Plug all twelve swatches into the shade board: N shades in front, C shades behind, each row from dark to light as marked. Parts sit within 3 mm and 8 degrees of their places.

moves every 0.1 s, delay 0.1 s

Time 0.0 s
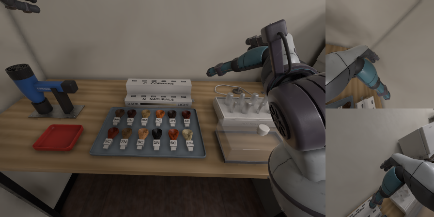C539 R544534345463539584580467550119t521486652i530630654m506630655e597620256 L425501368533533589594477473119t521513652i530370654m506370654e337530288

hold
R500497500e487505502 L500497500
R499491499e465509504 L500491499e499490498
R499483499e451507504 L499483498e498481496
R499476499e447499505 L498476498e498473494
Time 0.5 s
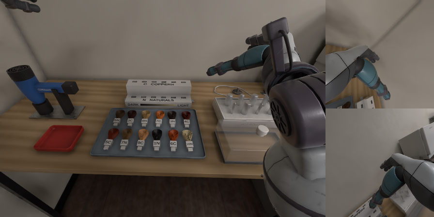C539 R544533345462539584580468551119t521486652i530630654m506630655e591624257 L425501368533532589594477473119t521513652i530370654m506370654e337530288

R500472499e449492508 L499472499e498466493
R500472500e455487508 L500472500500500500500e498465492
R500475501e463485505 L501475500e498467492
R500478501e468485501 L501477500e498470493
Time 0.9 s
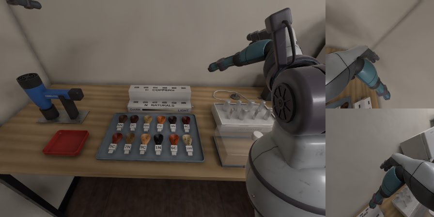C539 R545531347462539584580467551119t521486652i530630654m506630655e571631262 L426499370533532589594477473119t521513652i530370654m506370654e337526287

R500479500e470485499 L500479500e498471494
R500478500e468483500 L500478500e498470493
R500479500e464483500 L500479501e498469492
R500485501e463486496 L500483501e498472493
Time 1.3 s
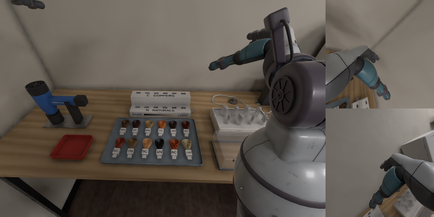C539 R546531349462538584580467551119t521486652i530630654m506630655e559633265 L427499372533532589594477473119t521513652i530370654m506370654e338523286

R500492501e463491493 L500491501e498480494
R500499501e471497495
Re486500499 L500501501
R500500501500500500500
